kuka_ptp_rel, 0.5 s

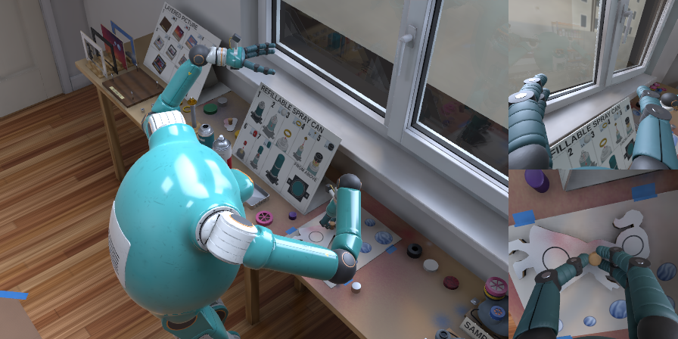R joints 66 28 -53 86 67 -84 54, 474 -4 37, -3 25 -97, 99 12 0, 9, tips 0 -14 145, 12 12 146, -12 14 147. L joints 9 52 51 127 -91 60 -96, 433 404 444, 91 -41 -7, -41 -91 4, 126, tips 0 75 145, 12 -74 147, -12 -74 147. Torso joints 465. Base. Camera -293 -1191 1562, 28 68 -68, 92 -39 -1

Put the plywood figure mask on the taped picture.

R: PTP_REL {A1 -0.20, A2 -0.20, A3 -0.18, A4 -0.51, A5 -0.23, A6 0.40, A7 -0.33}
R: GRIP(16.3)
R: SET_thumb({thumb_x 0.0, thumb_y -17.0, thumb_z 5.9})
R: SET_index({index_x 0.0, index_y 11.7, index_z 3.1})
R: SET_middle({middle_x 0.0, middle_y 14.9, middle_z 4.2})
